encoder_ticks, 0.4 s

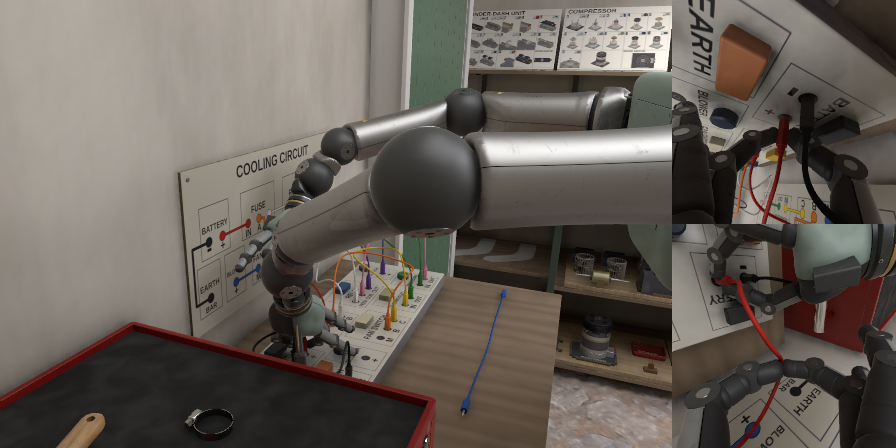R joints 91 20 -106 64 -35 30 64, 708 23 154, 14 69 -71, 5 71 70, 0, tips 0 -9 129, 23 78 145, 0 5 131, -23 78 145. L joints 93 27 -120 79 -29 21 -9, 638 37 56, 11 -56 -82, 95 30 -8, 3, tips 0 10 144, 23 -87 141, 0 -11 145, -23 -85 143. Torso joints 724. Base. Camera 337 843 544, 27 -92 -29, -96 -29 1
3089,2280,844,2772,1647,2385,2776,0,0,-9,129,23,78,145,0,5,131,-23,78,145,3102,2356,685,2951,1723,2281,1942,3,0,10,144,23,-87,141,0,-11,145,-23,-85,143,724,0,0,2048

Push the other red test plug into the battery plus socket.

3098,2237,813,2725,1622,2377,2766,0,0,-2,125,23,78,145,0,-8,123,-23,78,145,3091,2351,681,2940,1723,2281,1938,0,0,-12,131,23,-89,141,0,24,124,-23,-89,140,723,0,0,2048
